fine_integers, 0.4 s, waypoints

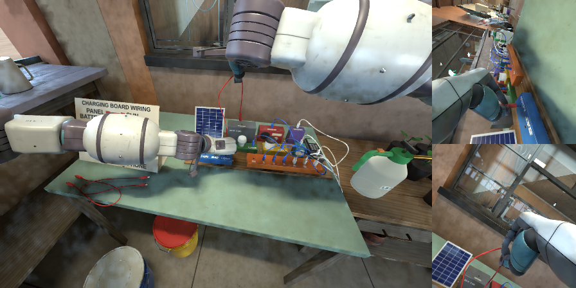R 764 14 417, 53 0 -85, 85 0 53, 0, tips 24 48 134, 28 64 136, 9 56 79. L 751 39 100, 72 0 -69, -15 98 -16, 0, tips 22 -47 153, 24 -69 155, 9 -56 80. Base. Camera 231 12 581, 75 10 -66, 14 -99 0
76402,1416,41683,19037,19091,5360,0,2355,4836,13433,2776,6446,13590,894,5568,7933,75094,3902,9964,-2523,23249,-1101,0,2163,-4738,15270,2447,-6928,15462,872,-5551,7974,0,0,0

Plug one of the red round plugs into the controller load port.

76407,1403,41681,19037,19094,5360,0,2455,5445,13082,2870,5954,13316,895,5491,8000,75315,3808,9522,-2475,23264,-983,0,2242,-5334,15084,2537,-6374,15283,867,-5550,8040,10,-14,2
